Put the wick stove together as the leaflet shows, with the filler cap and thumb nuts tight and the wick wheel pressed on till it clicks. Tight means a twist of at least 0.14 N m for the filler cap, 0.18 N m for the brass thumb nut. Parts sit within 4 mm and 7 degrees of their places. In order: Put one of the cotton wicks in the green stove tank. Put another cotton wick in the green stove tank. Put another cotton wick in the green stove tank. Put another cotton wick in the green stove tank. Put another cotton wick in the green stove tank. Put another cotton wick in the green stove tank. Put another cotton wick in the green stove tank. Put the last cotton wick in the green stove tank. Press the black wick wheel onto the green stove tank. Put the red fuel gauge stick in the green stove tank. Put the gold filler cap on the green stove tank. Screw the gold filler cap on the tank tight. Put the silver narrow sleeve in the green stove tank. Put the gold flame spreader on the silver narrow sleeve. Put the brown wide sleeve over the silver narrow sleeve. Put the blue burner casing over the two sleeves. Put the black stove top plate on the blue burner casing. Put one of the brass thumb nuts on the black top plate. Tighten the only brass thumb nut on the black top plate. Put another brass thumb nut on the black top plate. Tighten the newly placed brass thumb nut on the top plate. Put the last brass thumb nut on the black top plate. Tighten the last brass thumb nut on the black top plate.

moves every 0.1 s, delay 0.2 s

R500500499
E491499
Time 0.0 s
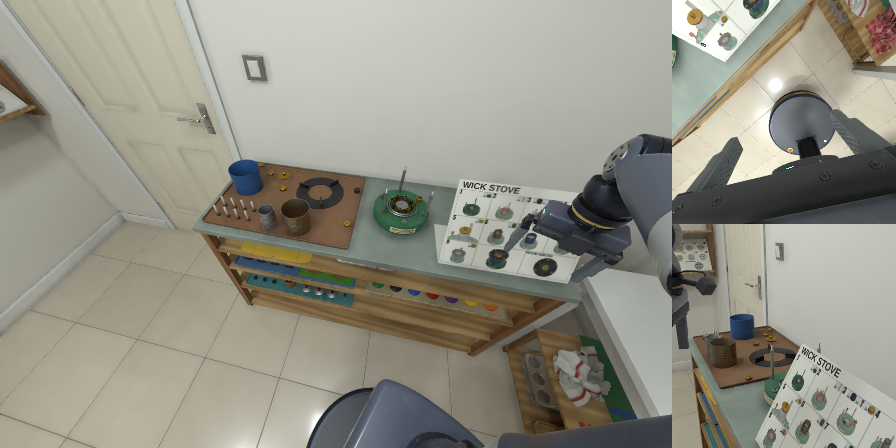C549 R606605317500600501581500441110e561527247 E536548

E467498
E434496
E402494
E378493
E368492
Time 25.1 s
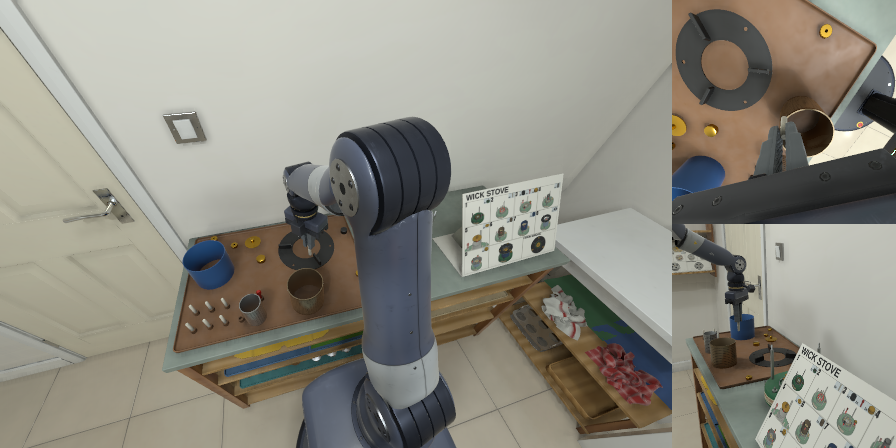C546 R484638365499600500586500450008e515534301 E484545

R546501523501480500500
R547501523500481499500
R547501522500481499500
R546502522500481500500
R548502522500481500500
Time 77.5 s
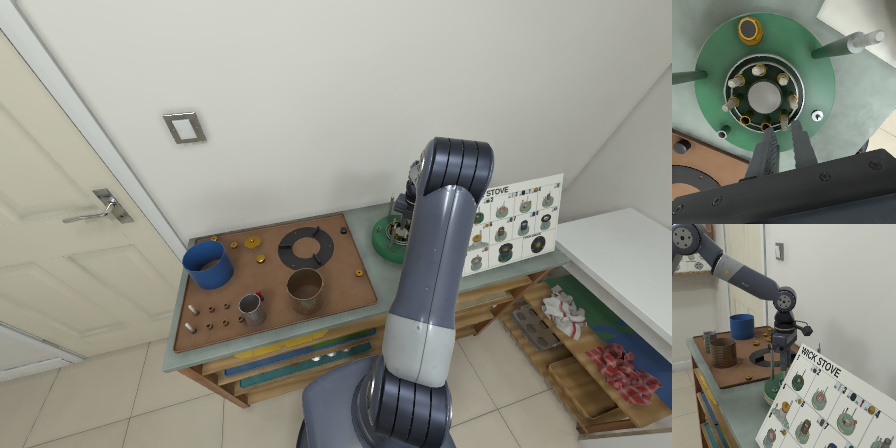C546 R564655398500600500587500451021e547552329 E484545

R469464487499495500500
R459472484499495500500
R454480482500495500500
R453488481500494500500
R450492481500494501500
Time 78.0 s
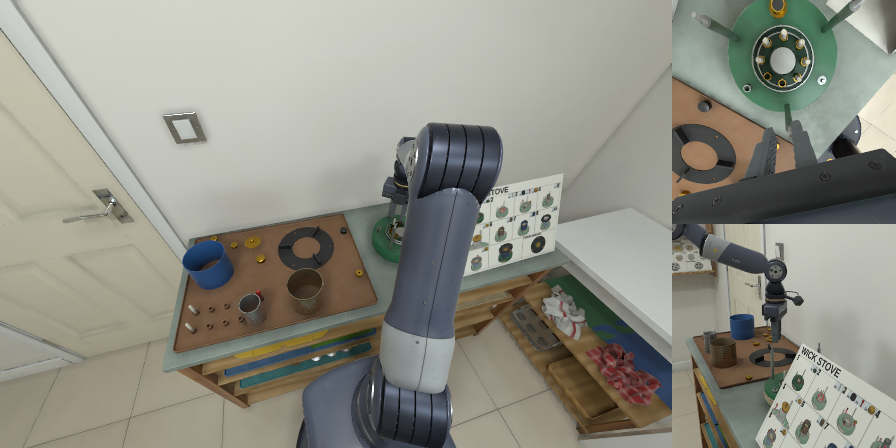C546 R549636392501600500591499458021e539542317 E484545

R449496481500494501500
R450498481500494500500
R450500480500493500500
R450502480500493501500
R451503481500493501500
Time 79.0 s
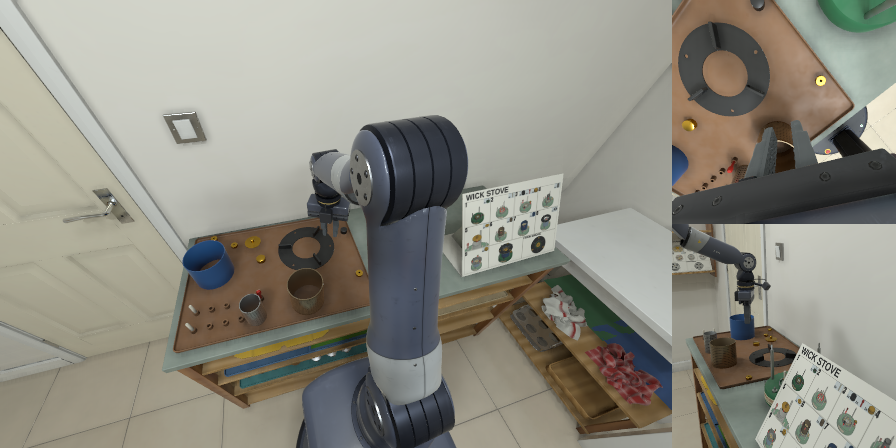C546 R492636370501600500598499482021e518534302 E484545

R451508481500493501500
R451510481500493501500
R451510481500493501500
R451510482500493501500
R452510482500493500500
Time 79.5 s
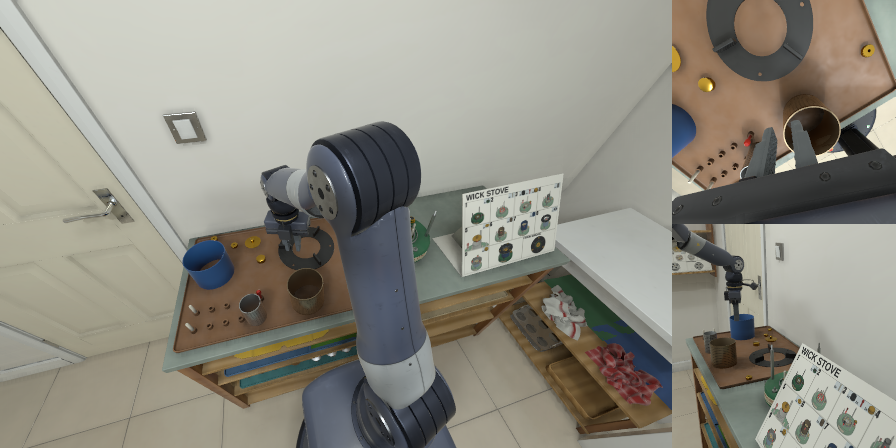C546 R464641360500600500600500495021e506537302 E484545

R451511482500493500500
R451511482500493501500
R452512482500494501500
R452512481500494501500
R452513481500494501500
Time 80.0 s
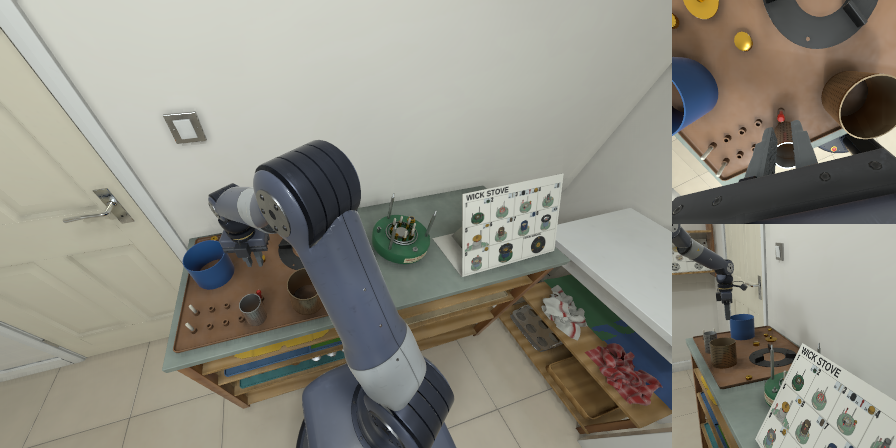C546 R437647350501600500600499508021e491544303 E484545

R452513482500494501500
R452514482500494501500
R454515482500494501500
R454516482500494501500
R455518483500495501500
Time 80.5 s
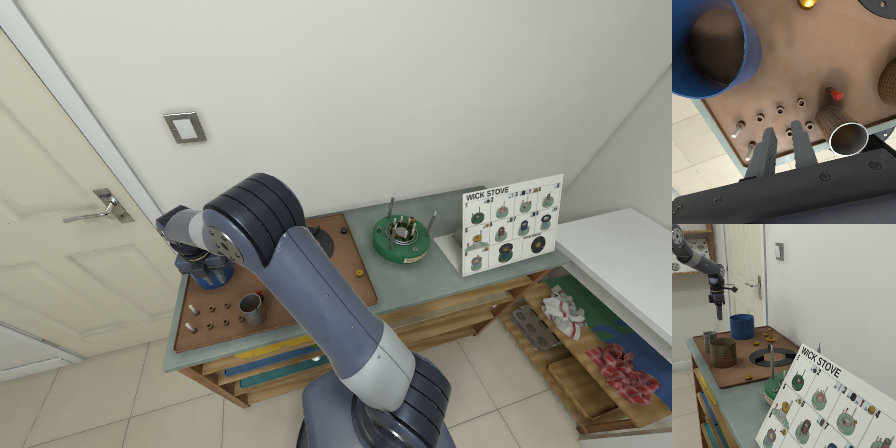C546 R413654341500600500598500518021e478552302 E484545

R459520485500496501500
R471521489500497500500
R482519493500498500500
R492511496500499501500
R498503499
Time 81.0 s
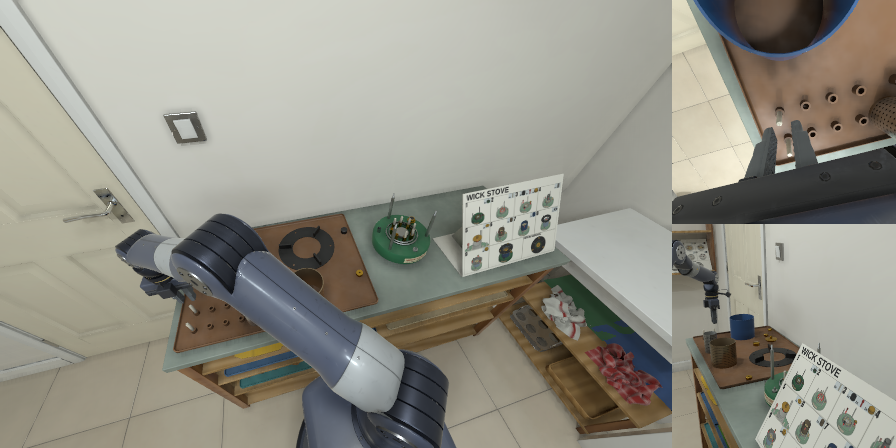C546 R392665333501600500597499526021e462568301 E484545

hold
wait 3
R502499500
hold
R502499500
hold
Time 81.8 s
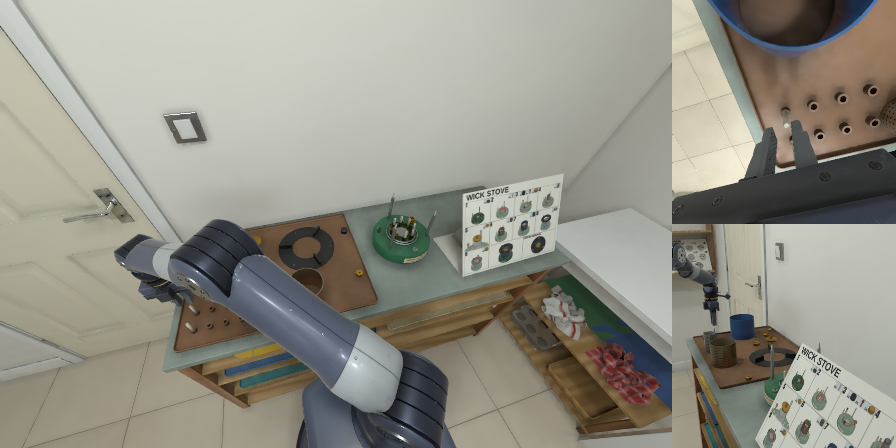C546 R391667333500600500596500527021e460571301 E484545

hold
R502507499
R503515498
R502518498
R501515499
R501509500
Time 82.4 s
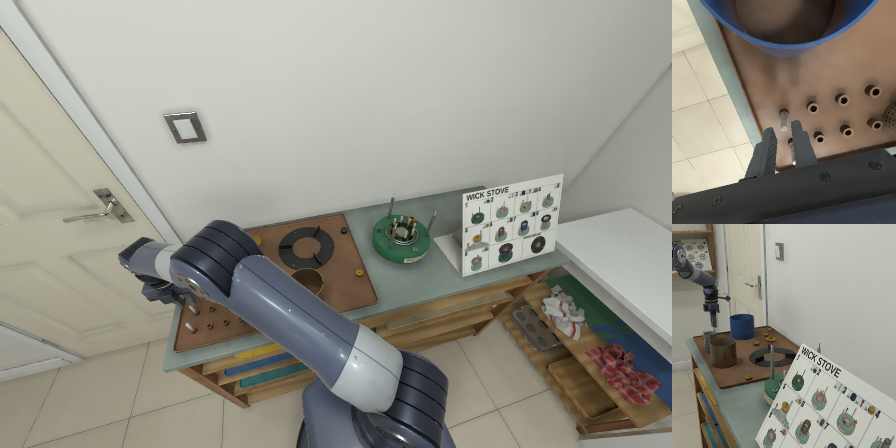C546 R392672332500600500596500527021e459573301 E484545

hold
hold
hold
R501499499500500500479
hold
hold
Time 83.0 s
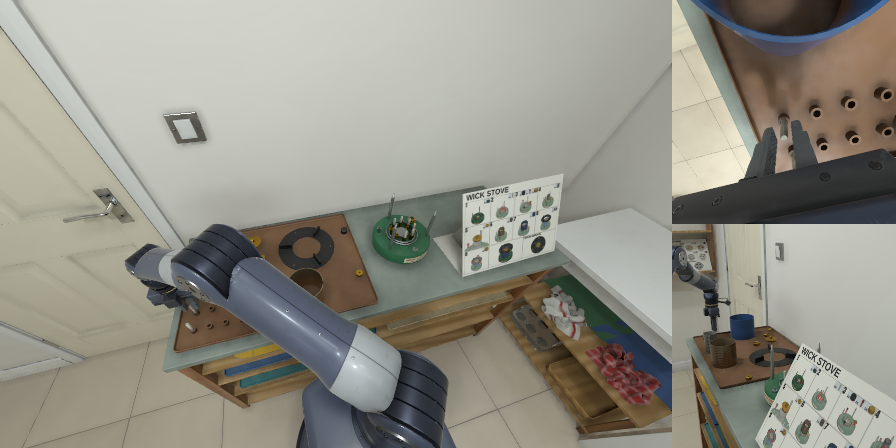C546 R392675332500600500596500527021e459574302 E484545

hold
hold
hold
R502492500
R503481501
R512475505
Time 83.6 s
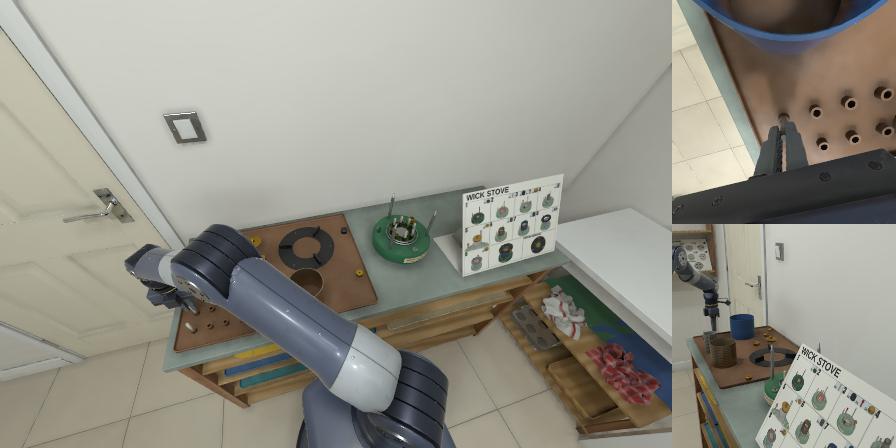C546 R392675332500600500596500527008e459574302 E484545

R526477511
R538480516
R546483520
R549487521
R551488522
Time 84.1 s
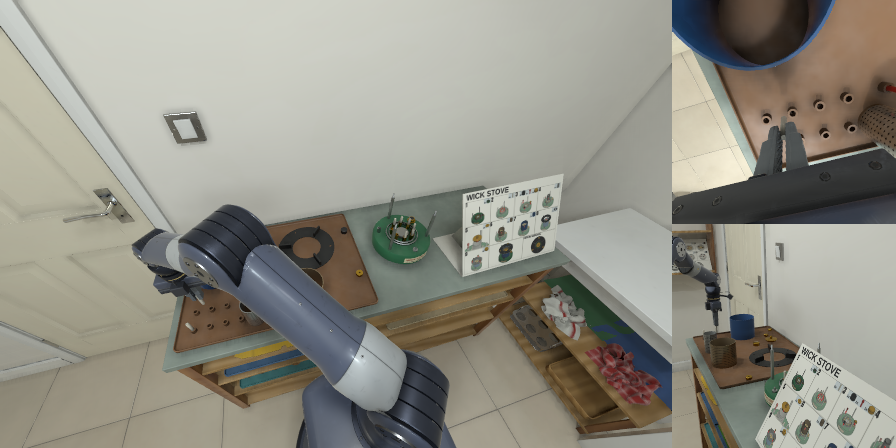C546 R402665337500600500596500527008e467563303 E484545

R550489521
R550490522
R550491522
R549491521
R550491521
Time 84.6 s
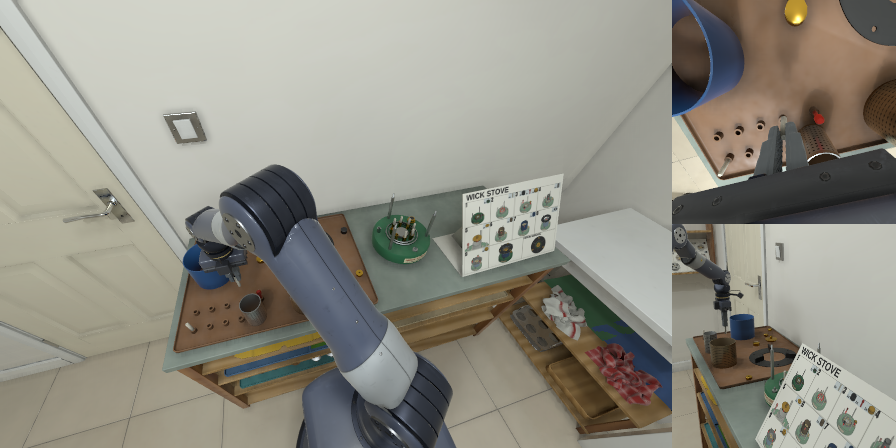C546 R431658351500600500596500527008e486549307 E484545

R550492522
R551492523
R551493522
R550493522
R550493522
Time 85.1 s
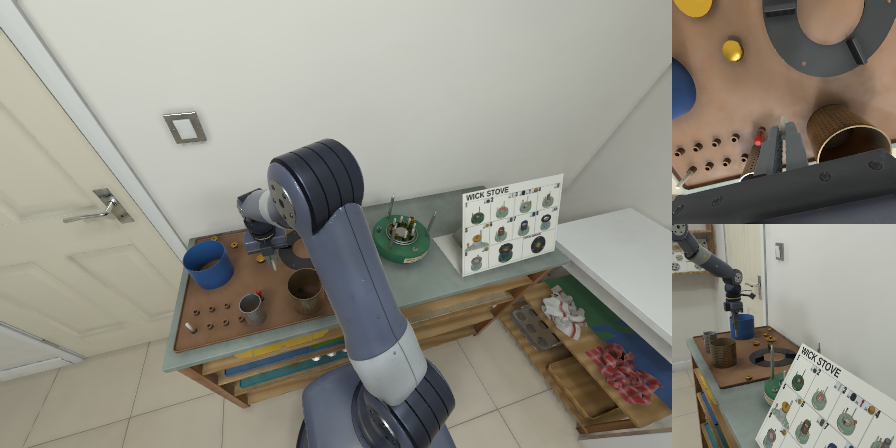C546 R458654363500600500596500527008e500543310 E484545

R551493522
R550494521
R550494522500500500500
R551495523
R550495522
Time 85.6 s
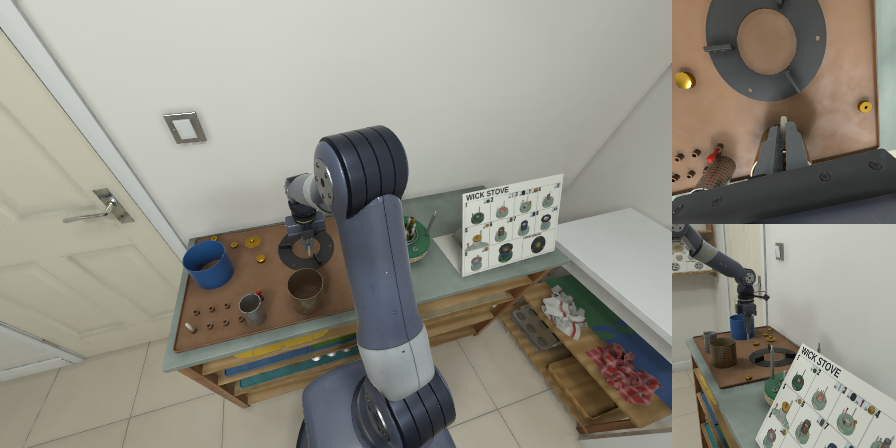C546 R482651374500600500596500527008e510541313 E484545

R549495522
R551495522
R551496522
R550497522
R550498523
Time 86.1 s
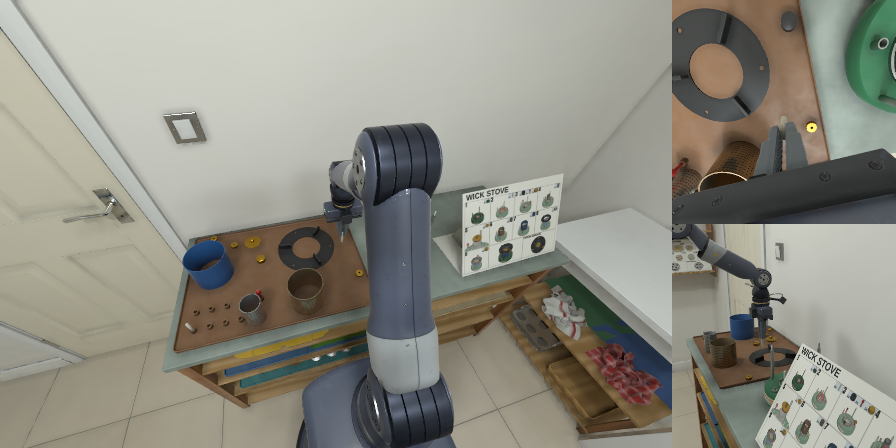C546 R509649387499600500596501527008e522542318 E484545

R550498522
R550499522
R550500522
R548503521500500500500
R540507517
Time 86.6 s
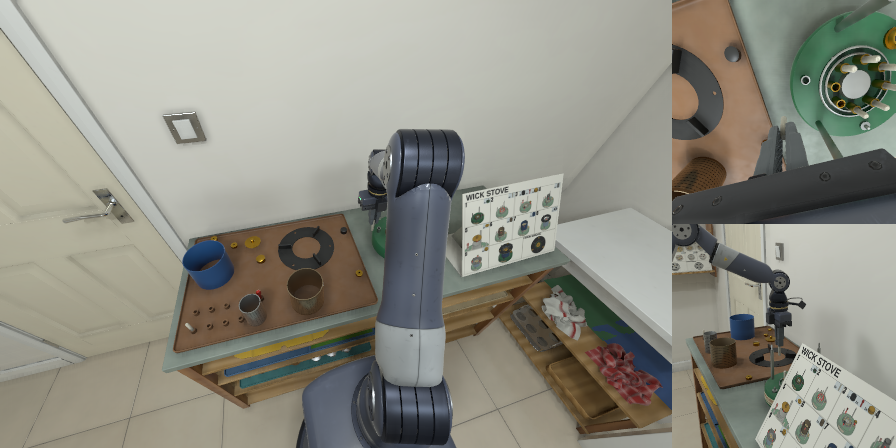C546 R537648399500600500596500527008e534547326 E484545

R527513512
R514512506
R505506502
hold
hold
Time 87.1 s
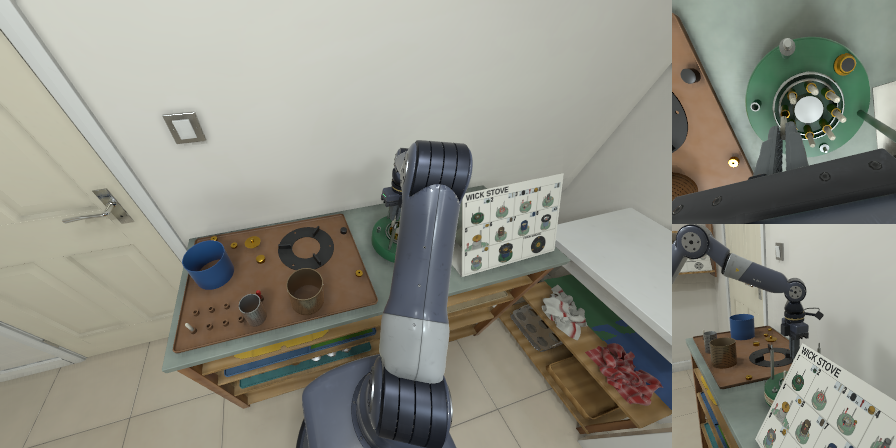C546 R555653408499600500596501527008e542555333 E484545

hold
hold
R499499498
hold
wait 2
R499505499
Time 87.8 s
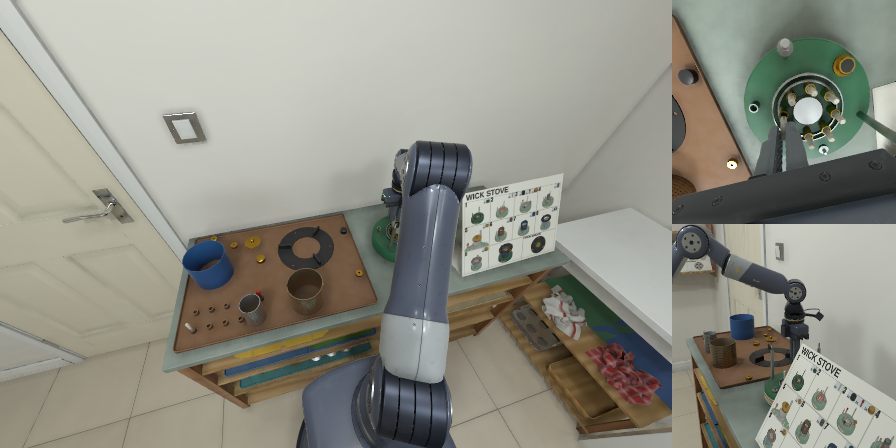C546 R555653408500600500596500527008e542555333 E484545

R499512499
R499515499
R500515499
R500515499
R500513499
R499507499
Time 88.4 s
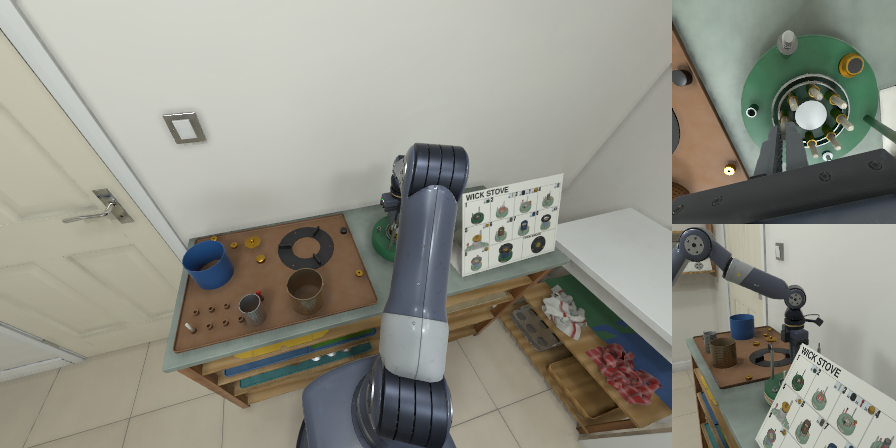C546 R554659408500600500596500527008e542557335 E484545

hold
hold
R500500499500500500515
R500500499500500500513
hold
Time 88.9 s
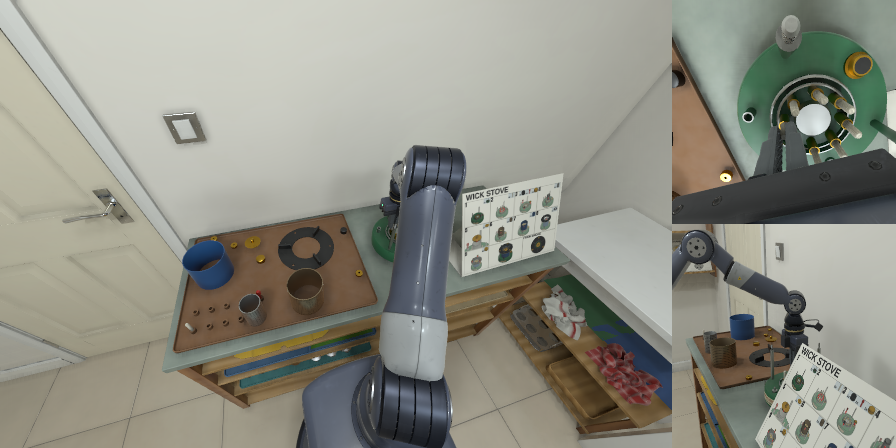C546 R554662408500600500596500527008e542559336 E484545

R500499499
R500493499
R499482498
R490477494
R475480486500502500500
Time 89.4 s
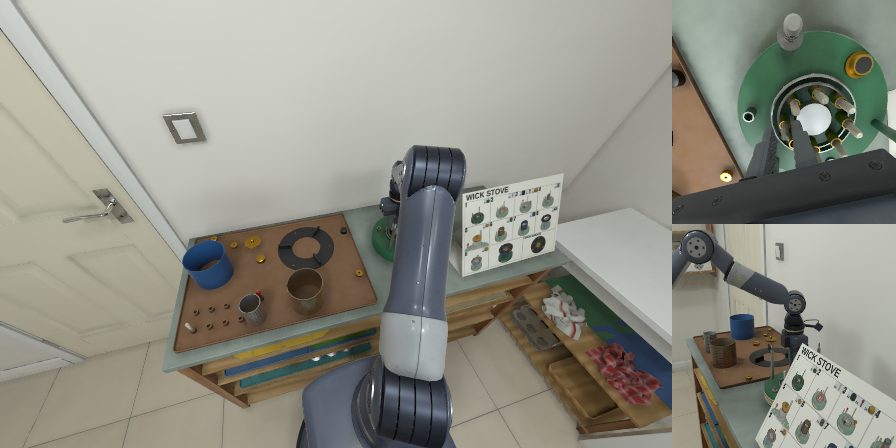C546 R554662407500600500596500527021e542558336 E484545

R462486478500503500500
R456491474500503500500
R452494472500504500500
R452496473500504500500
R452497473500504500500
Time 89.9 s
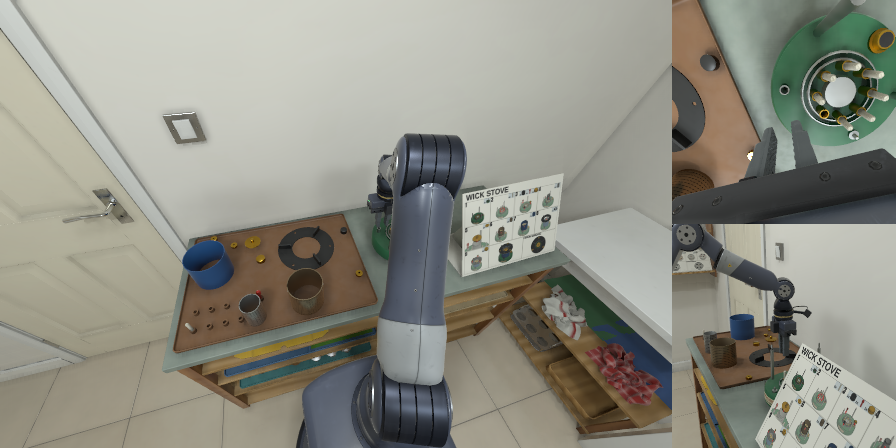C546 R537653398500600500597500522021e532547325 E484545

R452498472499505501500
R452499472499505501500
R452500473500505500500
R451500473500505500500
R451500472500505501500
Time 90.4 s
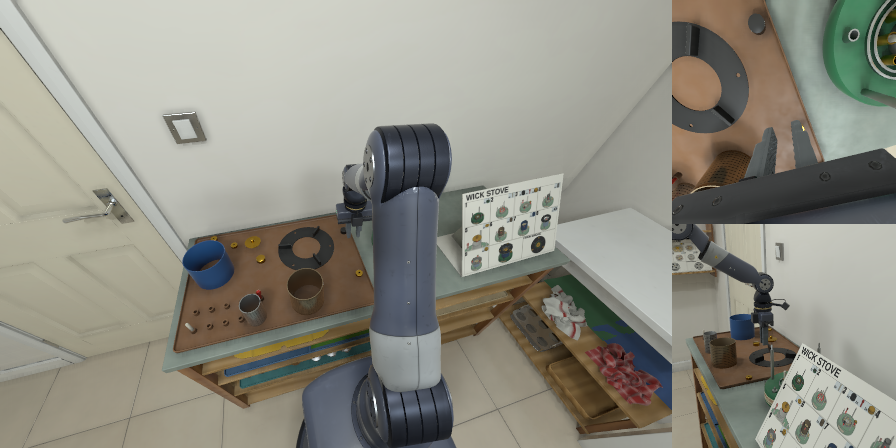C546 R511652383500600500599500514021e521541316 E484545

R452501472500505501500
R452501473500505500500
R451502473500505500500
R452502473500505501500
R453502473500505501500
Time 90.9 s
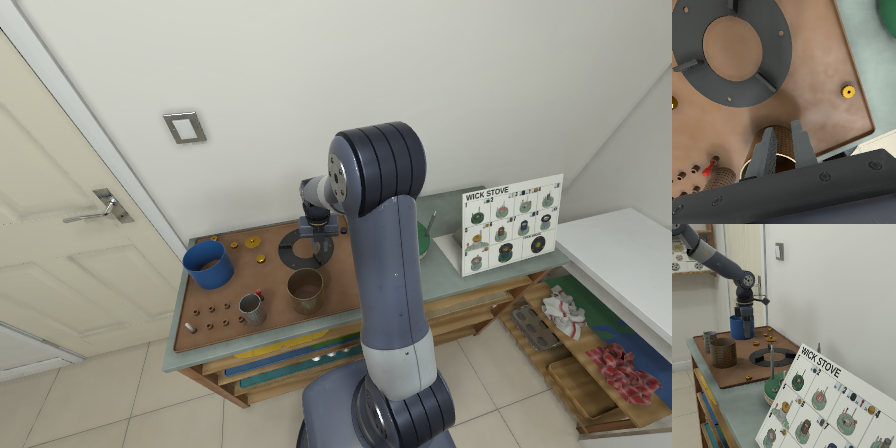C546 R484653368501600500600499504021e510539309 E484545

R452502473500505501500
R452503473500505501500
R452503473500505500500
R452503474500505500500
R453503474499505501500
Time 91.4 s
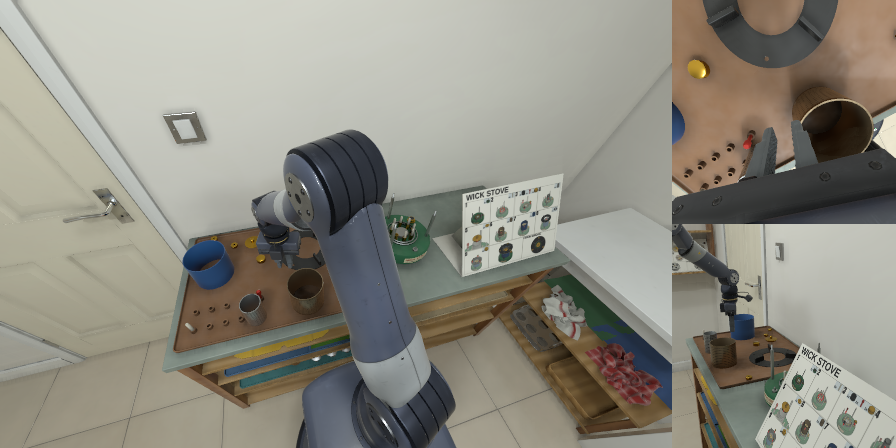C546 R460654355500600500600500495021e501540305 E484545

R453503473499505501500
R453504473500505501500
R453505474500504501500
R452505473500504501500
R452506473500504500500
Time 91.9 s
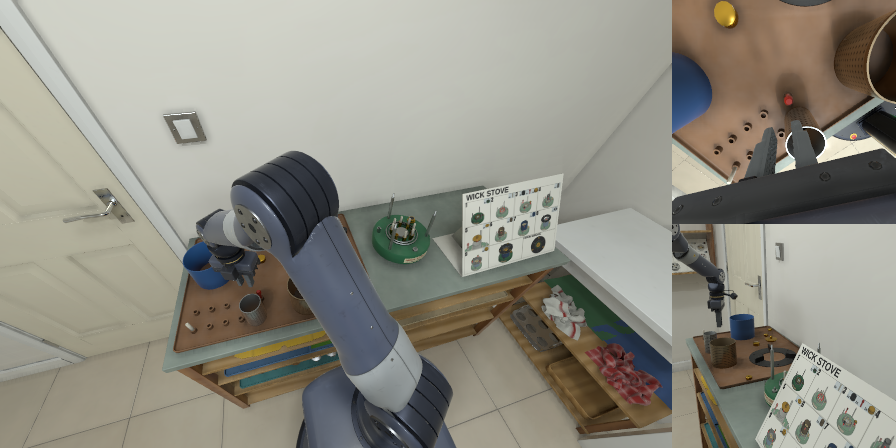C546 R431656339500600500599500485021e484546300 E484545

R452507473500504500500
R453509474500504501500
R455510475500504501500
R463513479500503501500
R475517485500502501500
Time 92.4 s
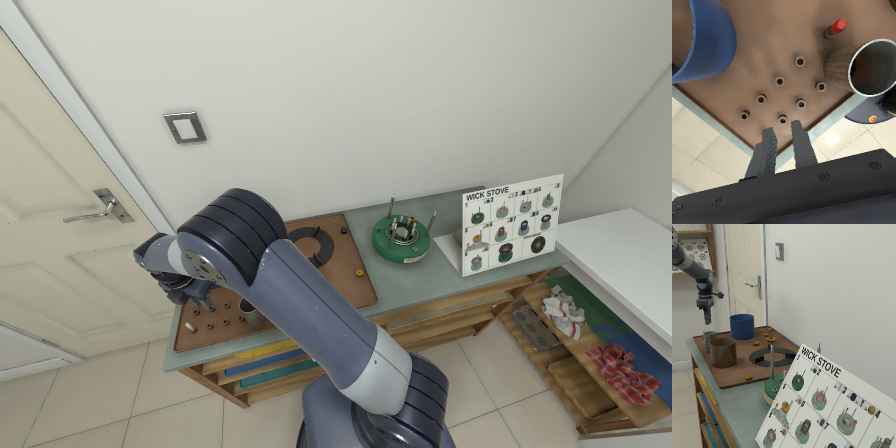C545 R404661324501600500597499477021e468558295 E484545

R487515492
R496507497
hold
R501499500
hold
